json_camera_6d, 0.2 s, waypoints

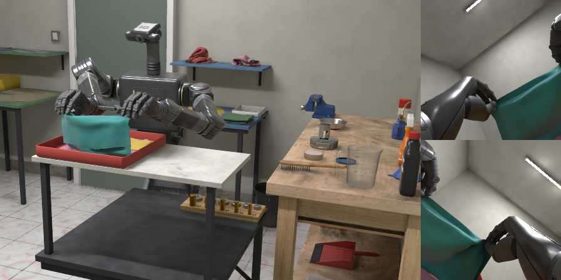R -440 -81 1582, -22 60 -77, -5 -80 -60, 0, tips 17 45 121, 19 59 126, 3 58 126, -13 51 121, -28 52 109. L -248 -69 1524, -39 57 -72, 14 81 57, 0, tips 17 -47 121, 22 -60 125, 4 -55 123, -12 -53 122, -28 -56 109. Base. Camera 767, 3 -97 -25
{"right": {"position": [-0.440, -0.081, 1.582], "rotation": [0.975, 0.095, -0.200, -0.046, -0.797, -0.602], "gripper": 0.000, "thumb": [0.017, 0.045, 0.121], "index": [0.019, 0.059, 0.126], "middle": [0.003, 0.058, 0.126], "ring": [-0.013, 0.051, 0.121], "little": [-0.028, 0.052, 0.109]}, "left": {"position": [-0.248, -0.069, 1.524], "rotation": [-0.910, -0.121, 0.397, 0.140, 0.810, 0.569], "gripper": 0.000, "thumb": [0.017, -0.047, 0.121], "index": [0.022, -0.060, 0.125], "middle": [0.004, -0.055, 0.123], "ring": [-0.012, -0.053, 0.122], "little": [-0.028, -0.056, 0.109]}, "base": [0.000, 0.000, 0.000]}

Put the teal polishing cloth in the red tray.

{"right": {"position": [-0.439, -0.079, 1.588], "rotation": [0.976, 0.095, -0.197, -0.047, -0.790, -0.611], "gripper": 0.000, "thumb": [0.018, 0.064, 0.112], "index": [0.020, 0.041, 0.119], "middle": [0.004, 0.049, 0.122], "ring": [-0.013, 0.051, 0.121], "little": [-0.027, 0.052, 0.109]}, "left": {"position": [-0.247, -0.067, 1.530], "rotation": [-0.906, -0.125, 0.405, 0.148, 0.803, 0.577], "gripper": 0.000, "thumb": [0.018, -0.064, 0.113], "index": [0.020, -0.044, 0.119], "middle": [0.004, -0.053, 0.122], "ring": [-0.012, -0.053, 0.122], "little": [-0.028, -0.056, 0.109]}, "base": [0.000, 0.000, 0.000]}
